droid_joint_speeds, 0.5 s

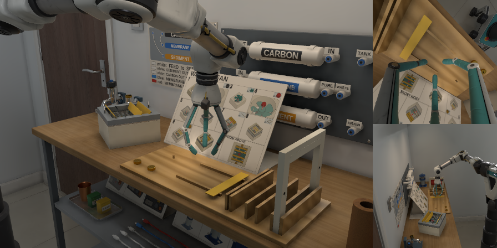R joints 63 104 -88 95 -81 61 89, 316 -593 103, 8 6 -100, 18 98 7, 48, tips 0 -30 200, 26 15 200, -27 15 200. Torso joints 480. Base. Camera -600 -951 513, 86 39 -32, 41 -91 -1

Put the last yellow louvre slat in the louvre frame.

[-0.09, -0.09, -0.19, -0.45, 0.37, -0.08, -0.33, 0.72, 0.000, 0.000, 0.000, 0.000, 0.000, 0.000, 0.000, 0.000, 0.000, 0.000, 0.000, 0.000, 0.000]
